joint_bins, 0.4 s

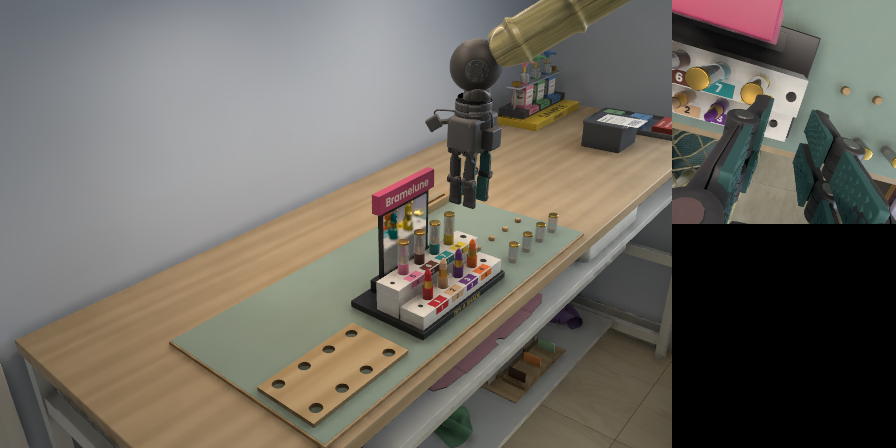R joints 154 30 21 112 -43 -58 34, 666 -257 1037, 1 0 -100, 0 -100 0, 29. Torso joints 555. Base. Camera 82 685 1519, 63 -64 -44, -73 -68 -5

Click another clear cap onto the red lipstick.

136 146 104 145 108 141 123 67 128 128 128 128
